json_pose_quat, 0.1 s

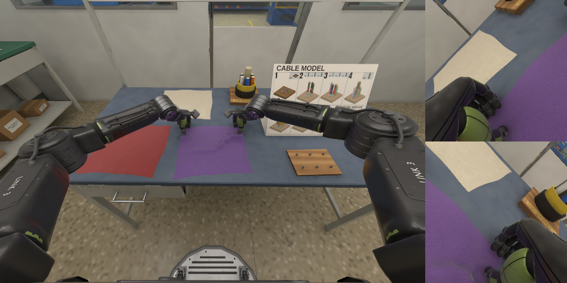R 641 -119 815, 0 0 -100, 98 21 0, 25, tips 15 28 124, 21 70 125, 4 66 125, -12 66 122, -27 68 109. L 634 127 814, 0 0 -100, -98 21 0, 26, tips 15 -27 124, 20 -71 124, 4 -66 125, -13 -66 121, -27 -68 109. Base. Head 0 48. Camera 102 0 1322, 67 0 -74, 0 -100 0
{"right": {"position": [0.641, -0.119, 0.815], "rotation": [0.002, 0.628, 0.778, 0.000], "gripper": 0.025, "thumb": [0.015, 0.028, 0.124], "index": [0.021, 0.070, 0.125], "middle": [0.004, 0.066, 0.125], "ring": [-0.012, 0.066, 0.122], "little": [-0.027, 0.068, 0.109]}, "left": {"position": [0.634, 0.127, 0.814], "rotation": [0.001, 0.630, -0.776, -0.001], "gripper": 0.026, "thumb": [0.015, -0.027, 0.124], "index": [0.020, -0.071, 0.124], "middle": [0.004, -0.066, 0.125], "ring": [-0.013, -0.066, 0.121], "little": [-0.027, -0.068, 0.109]}, "base": [0.000, 0.000, 0.000], "head": [0.001, 0.837]}

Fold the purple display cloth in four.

{"right": {"position": [0.640, -0.119, 0.813], "gripper": 0.008, "thumb": [0.016, 0.044, 0.120], "index": [0.021, 0.067, 0.124], "middle": [0.004, 0.062, 0.124], "ring": [-0.012, 0.065, 0.122], "little": [-0.027, 0.067, 0.109]}, "left": {"position": [0.634, 0.127, 0.812], "rotation": [0.001, 0.630, -0.776, -0.002], "gripper": 0.016, "thumb": [0.016, -0.039, 0.122], "index": [0.020, -0.068, 0.124], "middle": [0.004, -0.064, 0.125], "ring": [-0.013, -0.064, 0.121], "little": [-0.027, -0.066, 0.109]}}
